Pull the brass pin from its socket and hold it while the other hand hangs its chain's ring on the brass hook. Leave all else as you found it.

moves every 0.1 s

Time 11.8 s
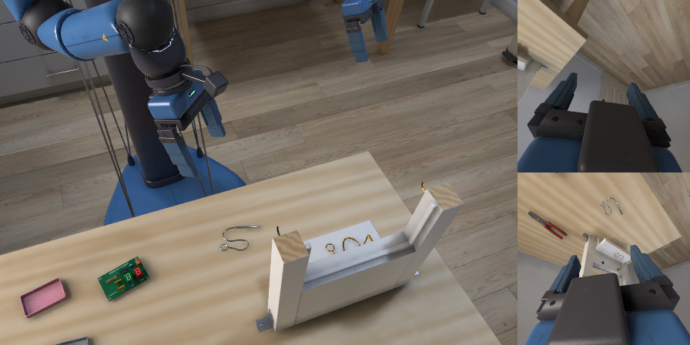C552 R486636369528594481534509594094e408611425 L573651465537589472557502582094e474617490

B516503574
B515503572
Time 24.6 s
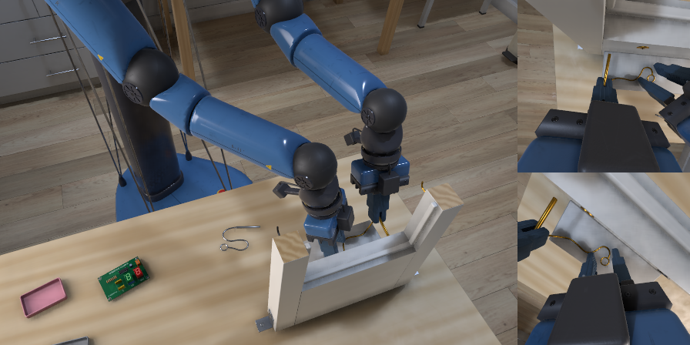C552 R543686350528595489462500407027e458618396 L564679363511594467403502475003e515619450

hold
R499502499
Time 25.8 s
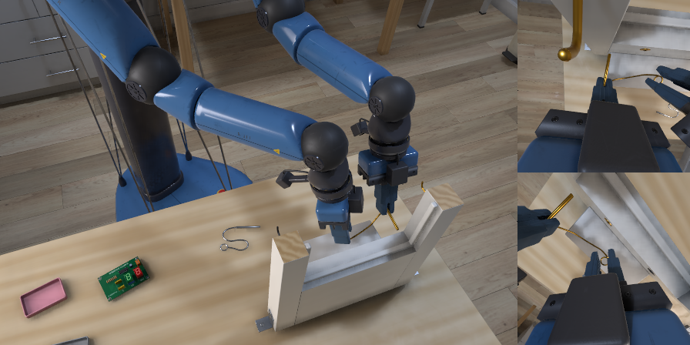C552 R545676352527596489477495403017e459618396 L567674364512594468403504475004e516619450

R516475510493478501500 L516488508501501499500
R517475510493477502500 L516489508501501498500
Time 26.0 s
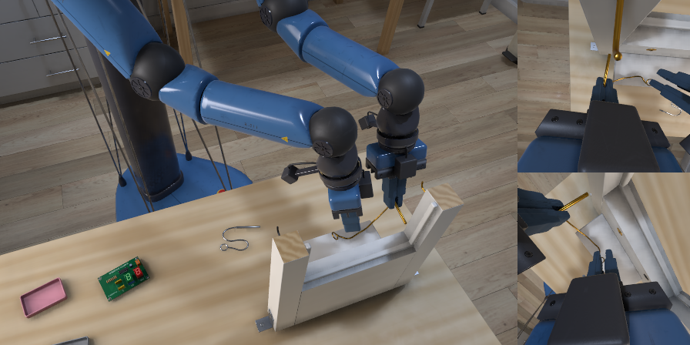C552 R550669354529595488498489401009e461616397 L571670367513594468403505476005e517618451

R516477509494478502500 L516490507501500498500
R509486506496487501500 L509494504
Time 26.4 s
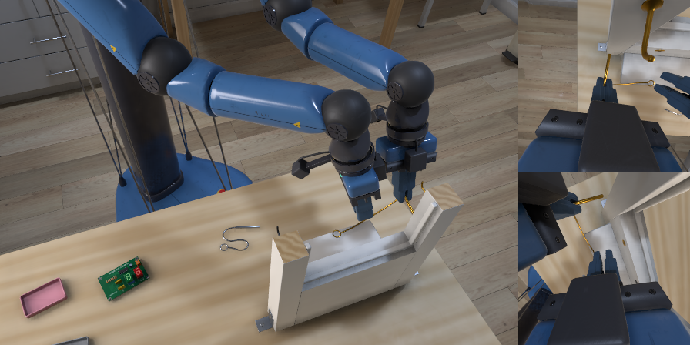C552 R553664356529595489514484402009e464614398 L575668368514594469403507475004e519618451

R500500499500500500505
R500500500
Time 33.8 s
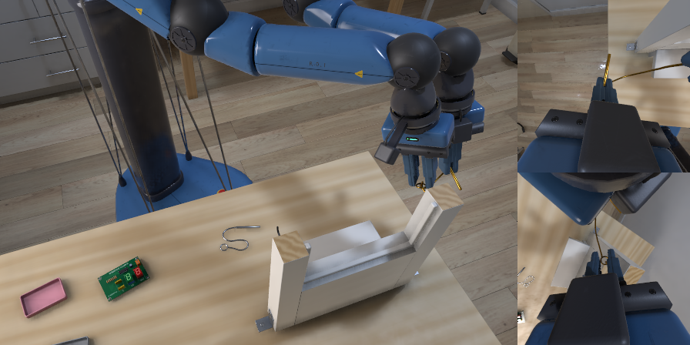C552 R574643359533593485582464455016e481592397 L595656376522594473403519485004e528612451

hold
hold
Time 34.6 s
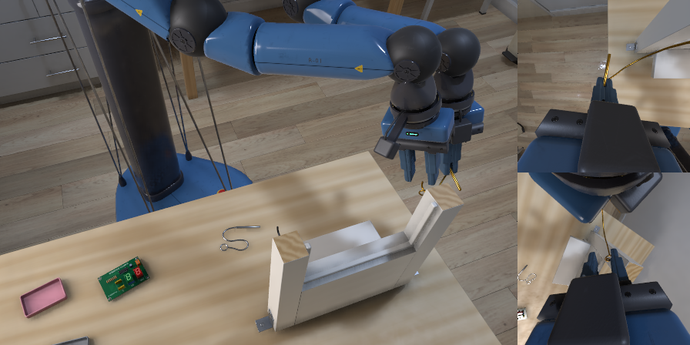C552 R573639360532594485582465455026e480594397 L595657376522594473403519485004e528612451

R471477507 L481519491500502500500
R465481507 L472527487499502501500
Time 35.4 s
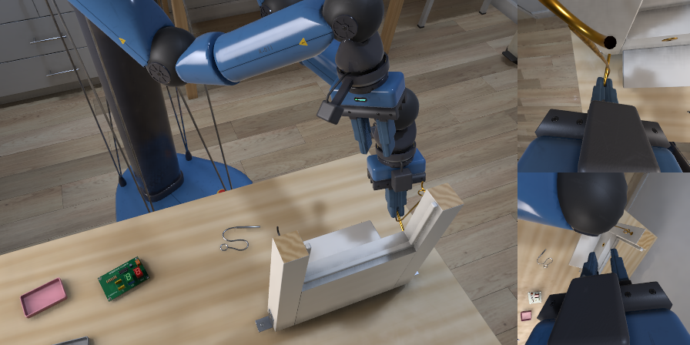C552 R552628363532594485582465455026e468610399 L573679365519594471402517490004e517617449

L494505497500501500500
hold
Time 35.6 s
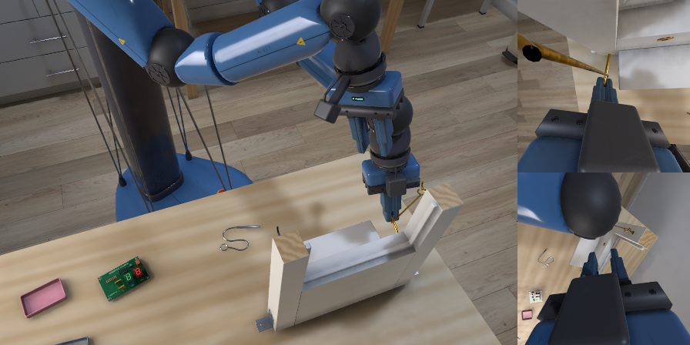C552 R552628364532594485582465455026e468611399 L571681365519594471402517491004e517617448

hold
hold
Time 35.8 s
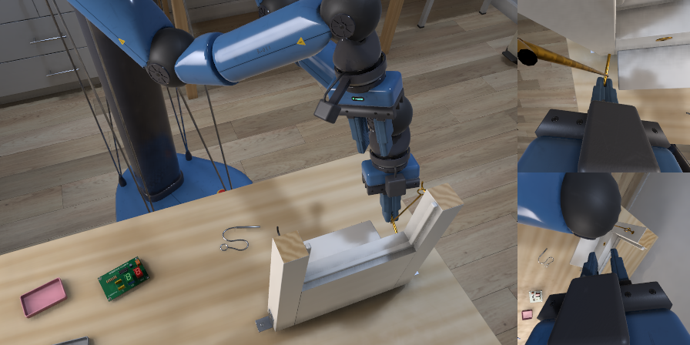C552 R552628364532594485582465455026e468611399 L571681365519594471402517491004e517617448

hold
R500500500500500500523 L500499501500500500540
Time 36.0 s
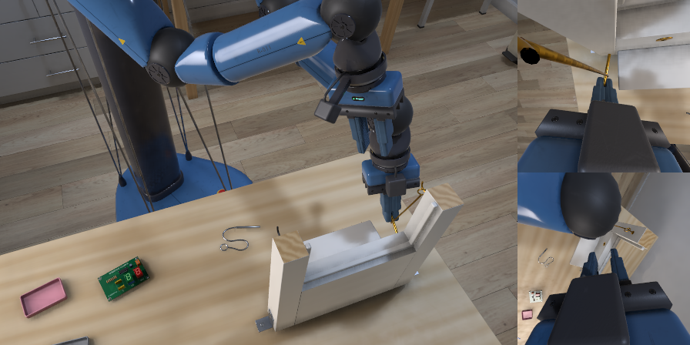C552 R552628364532594485582465455026e468611399 L571681365519594471402517491004e517617448

L500499501500500500540
L500500500500500500540
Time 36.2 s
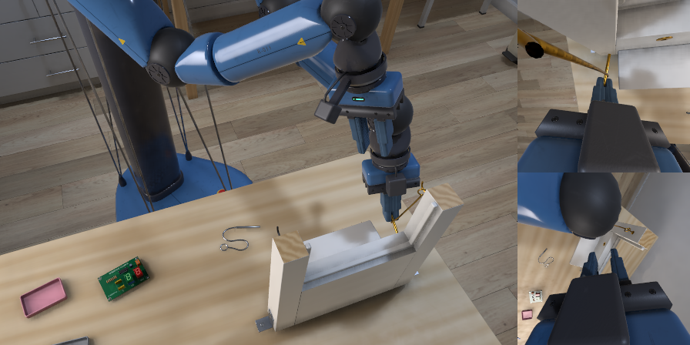C552 R552628363532594485582465455026e468611399 L571680365519594471402517491004e517617449

L500500500500500500540
L500499500500500500533
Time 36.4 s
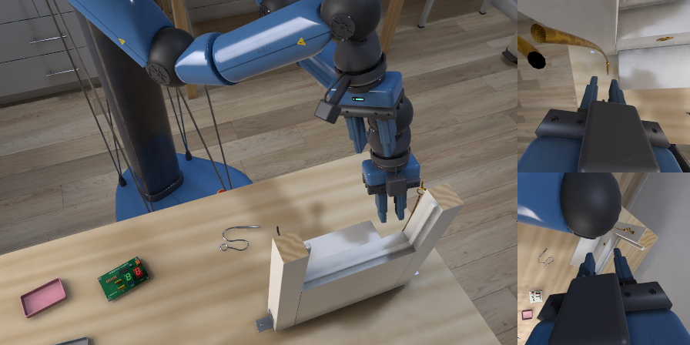C552 R552628363532594485582465455036e468611399 L571681365519594471402517491024e517617448

hold
hold
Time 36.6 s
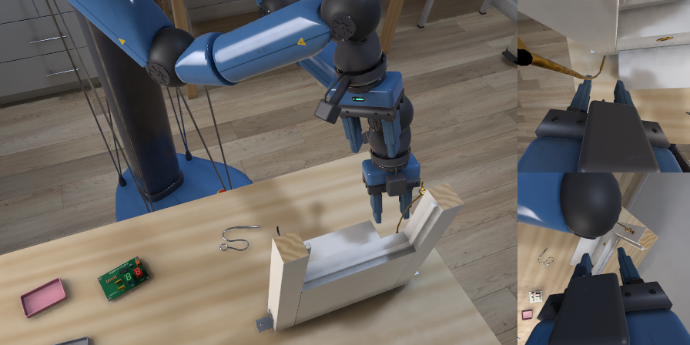C552 R552628363532594485582465455049e468611399 L571680365519594471402517491045e517617448

hold
R499499501 L499499502
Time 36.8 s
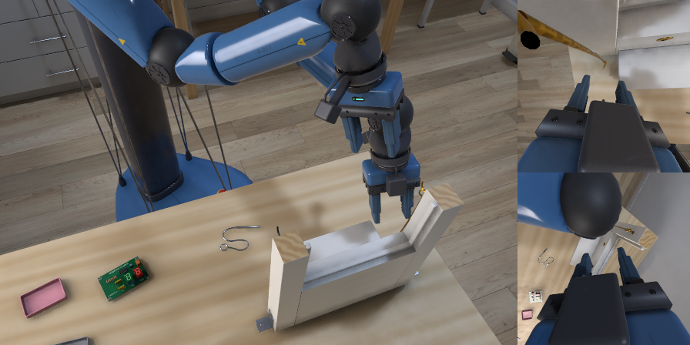C552 R552628363532594485582465455049e468611399 L571680365519594471402517491049e517617448

R495499503 L495495512
R490500504 L492490522
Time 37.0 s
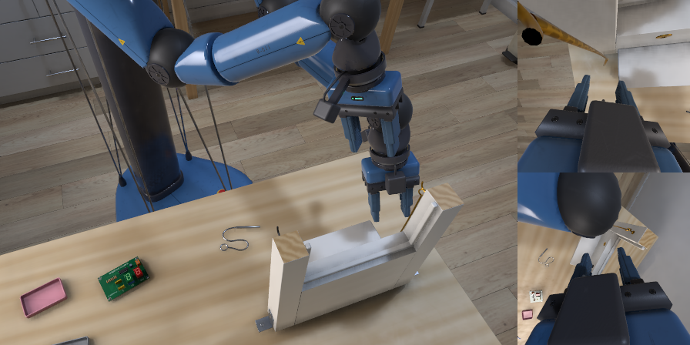C552 R551628364532594485582465455049e468611400 L571679367519594471402517491049e516619451

R487499505 L489487529
R486499506 L488486530
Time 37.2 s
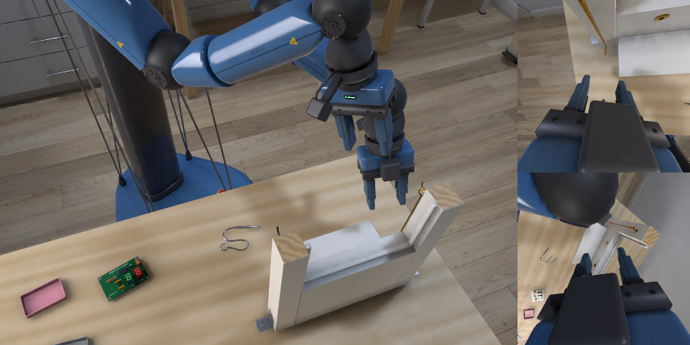C552 R548628365532594485582465455049e466613400 L569677373519594471402517491049e513624456

R489500505 L490489526
R492500503 L494492519
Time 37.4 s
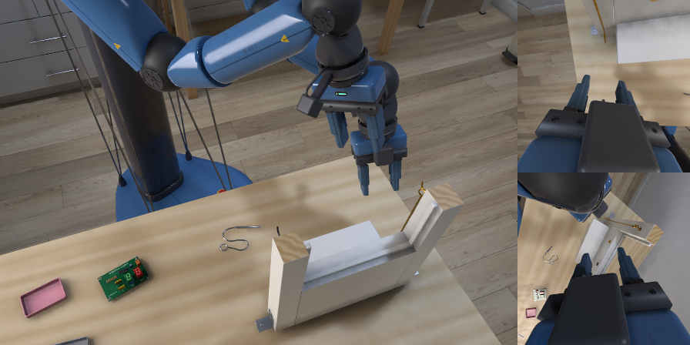C552 R545627366532594485582465455049e464615401 L566674379519594471402517491049e510628461

R496500501 L497496510
hold
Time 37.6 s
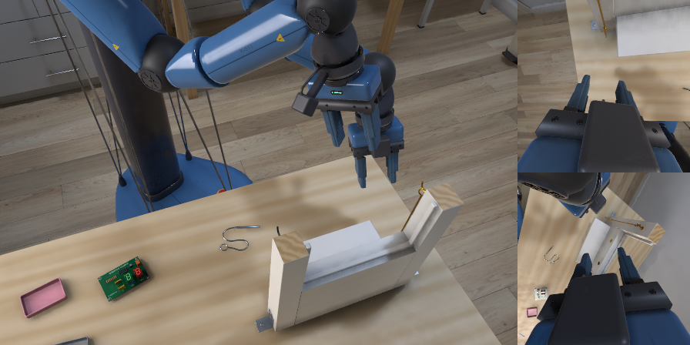C552 R544627367532594485582465455049e464616401 L565673381519594471402517491049e509629463

hold
hold
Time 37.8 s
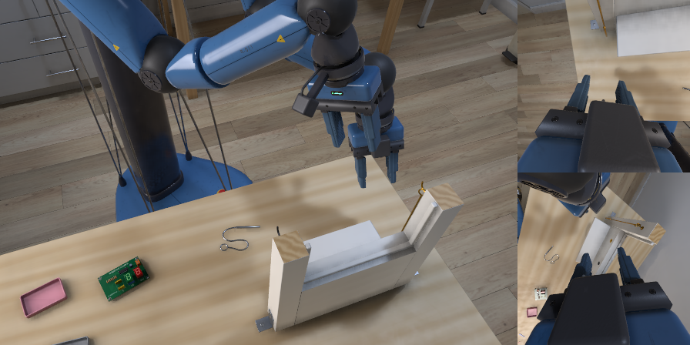C552 R545628366532594485582465455049e464616401 L566673381519594471402517491049e509629463

hold
hold
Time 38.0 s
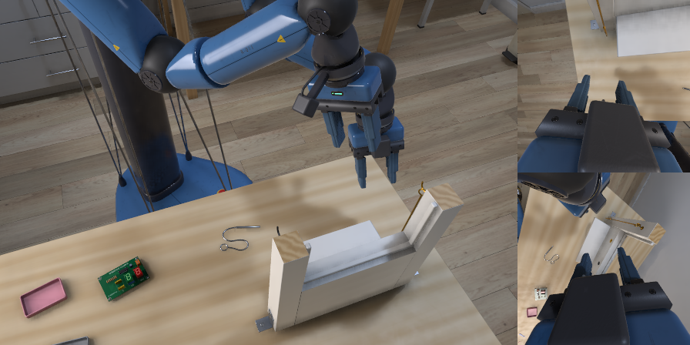C552 R545628366532594485582465455049e464615401 L566673381519594471402517491049e509629463

hold
hold
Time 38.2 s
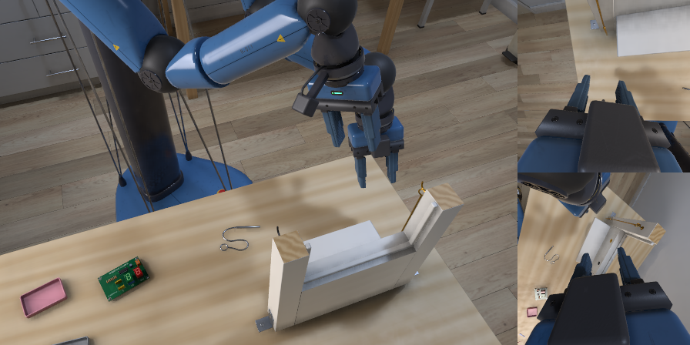C552 R544627366532594485582465455049e464615401 L565673381519594471402517491049e509629463

hold
hold
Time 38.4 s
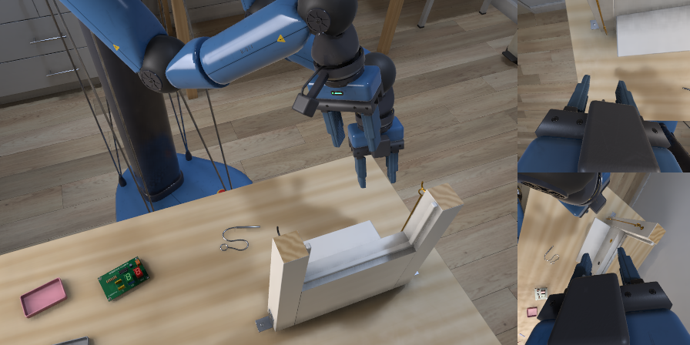C552 R545628366532594485582465455049e464615401 L565673381519594471402517491049e509629463

hold
hold
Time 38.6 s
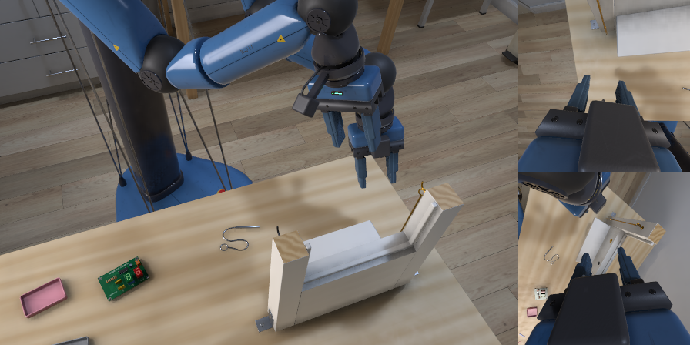C552 R545628366532594485582465455049e464615401 L565673381519594471402517491049e509629463

hold
hold
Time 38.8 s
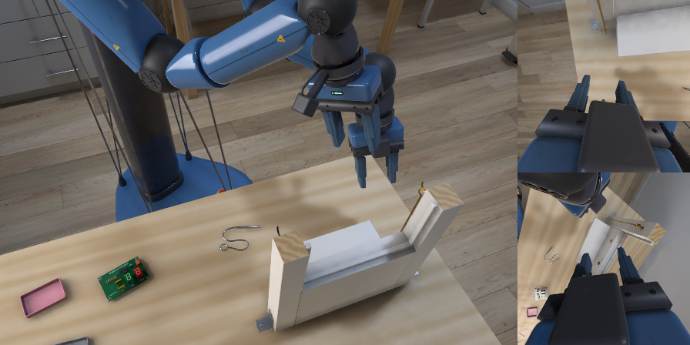C552 R545627366532594485582465455049e464615401 L565673381519594471402517491049e509629463

hold
hold
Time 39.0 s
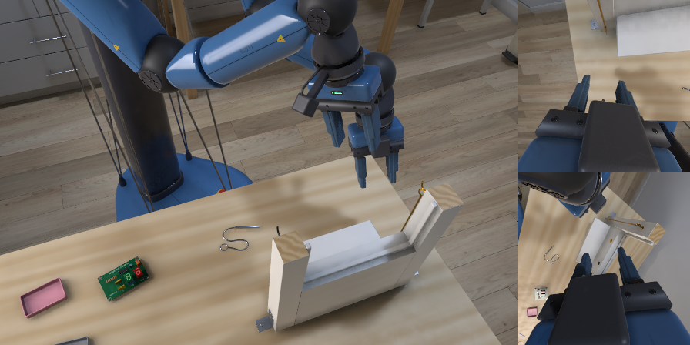C552 R545627366532594485582465455049e464615401 L565673381519594471402517491049e509629463

hold
hold
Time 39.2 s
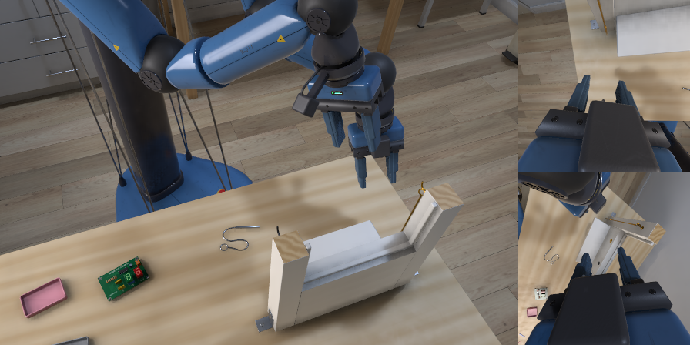C552 R545628366532594485582465455049e464615401 L565673381519594471402517491049e509629463

hold
hold
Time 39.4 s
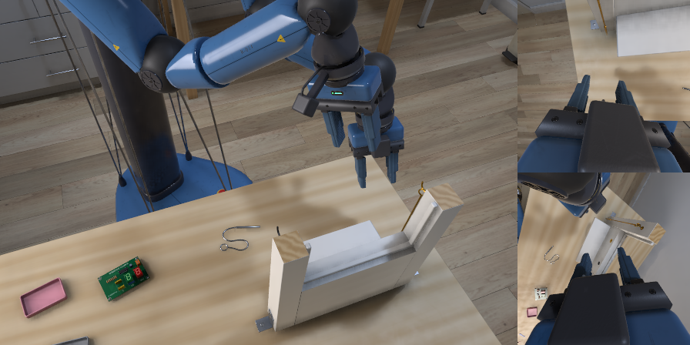C552 R545627366532594485582465455049e464615401 L565673381519594471402517491049e509629463

hold
hold
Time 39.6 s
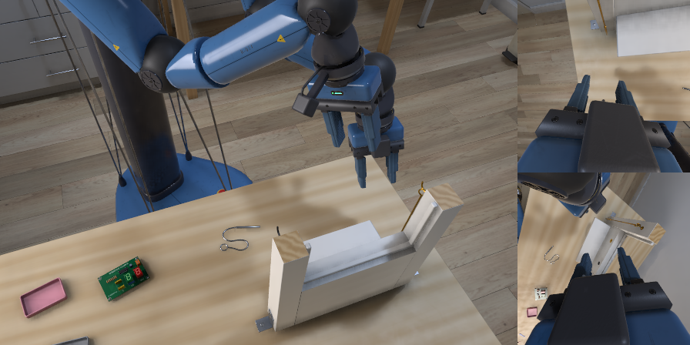C552 R545627366532594485582465455049e464615401 L565673381519594471402517491049e509629463

hold
hold
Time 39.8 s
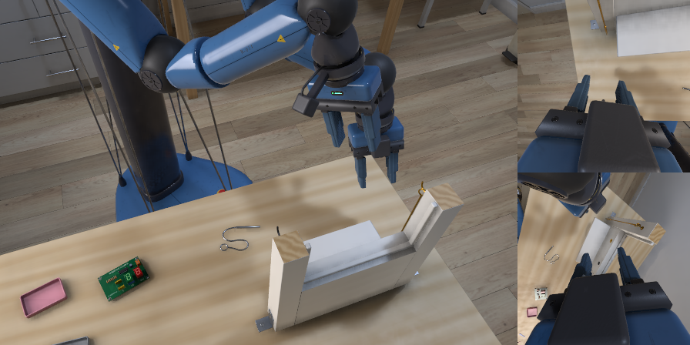C552 R545628366532594485582465455049e464615401 L565673381519594471402517491049e509629463

hold
hold
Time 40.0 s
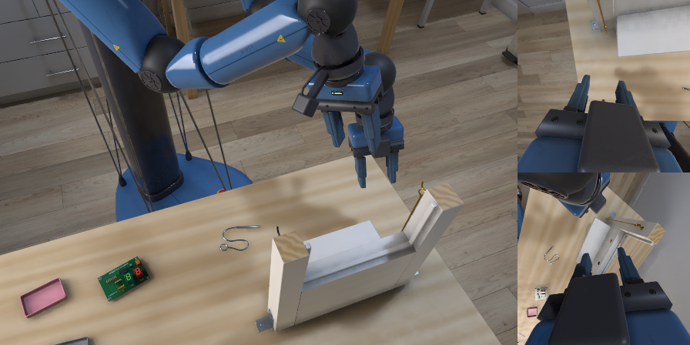C552 R545627366532594485582465455049e464615401 L565673381519594471402517491049e509629463

hold
hold
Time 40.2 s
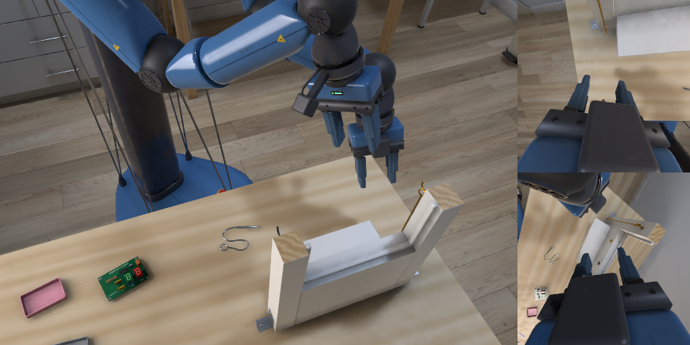C552 R545627366532594485582465455049e464615401 L565673381519594471402517491049e509629463

hold
hold
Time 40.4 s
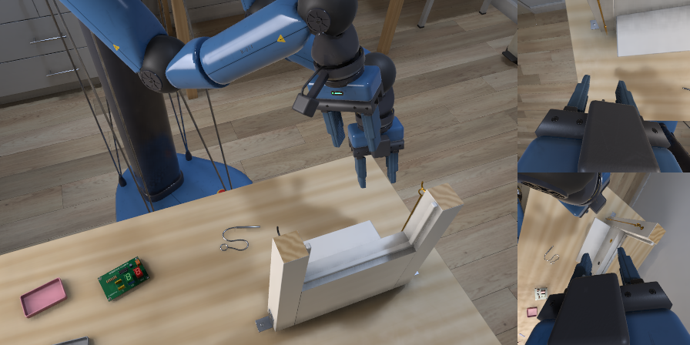C552 R545627366532594485582465455049e464615401 L565673381519594471402517491049e509629463

done
